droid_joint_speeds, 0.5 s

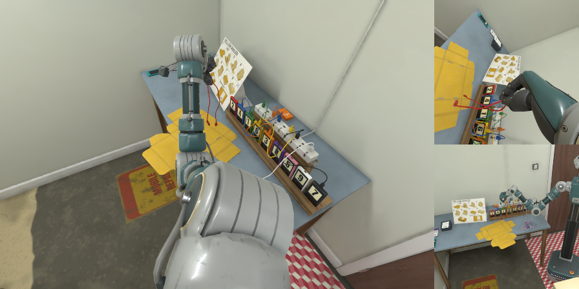R joints 25 34 64 99 -25 -92 -25, 216 -738 1181, -37 -23 -90, 39 -92 8, 0, tips 13 43 124, 23 45 123, 7 50 127, -10 43 56, -22 41 51. Torso joints 872. Base. Head -80 49. Camera 70 -89 1590, 11 -64 -76, -98 -18 0

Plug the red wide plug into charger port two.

[0.01, 0.01, -0.01, -0.04, 0.00, 0.02, 0.01, 1.00, 0.000, 0.000, 0.000, 0.000, 0.000, 0.000, 0.000, 0.000, 0.000, 0.000, 0.000, 0.000, 0.000, 0.000, 0.000, 0.000, -0.004, 0.004, 0.003, 0.00, 0.00]
